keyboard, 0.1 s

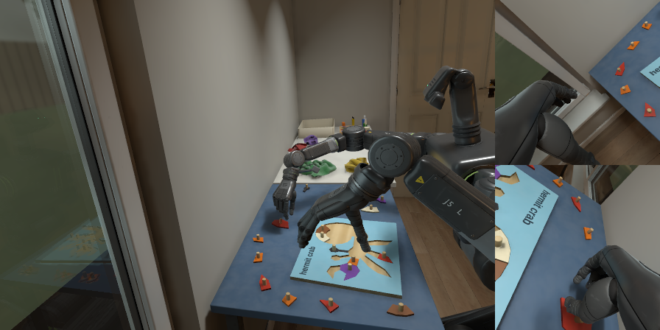R 102 572 1091, 0 100 -1, -57 -1 -82, 12, tips 15 27 124, 15 66 126, 7 44 74, -10 40 66, -21 39 60. L 139 357 543, 0 100 0, 89 0 -45, 96, tips 15 12 123, 21 -106 124, 4 -106 125, -13 -107 122, -28 -104 102. Base. Camera 639, -3 30 95, 99 11 0

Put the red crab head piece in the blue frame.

R> a8 f2 w13 e1
